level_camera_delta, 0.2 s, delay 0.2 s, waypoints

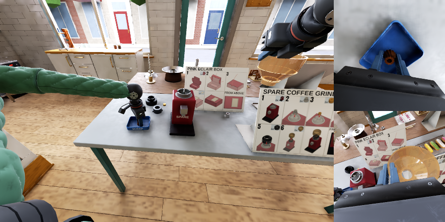R 335 79 418, 15 60 78, 98 0 -19, 7. L -165 463 502, 0 100 0, -53 0 85, 34. Camera 479, 0 60 80, 100 0 0

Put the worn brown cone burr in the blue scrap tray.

R500500500500500500493 L501497500500500500510
